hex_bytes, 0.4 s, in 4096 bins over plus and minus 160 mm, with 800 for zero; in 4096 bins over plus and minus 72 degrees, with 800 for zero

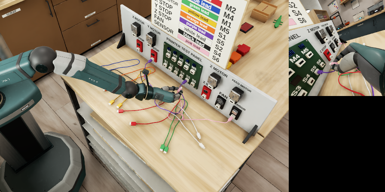R 149 916 755, 69 38 62, 67 -1 -74, 1, tips 16 35 124, 16 58 125, 6 44 65. Base. Camera 1009, -1 78 62, 100 1 0

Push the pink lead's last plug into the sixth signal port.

81587DA0C80981F7B3FFF7FD82D7EC8047D17E4800800800800800800
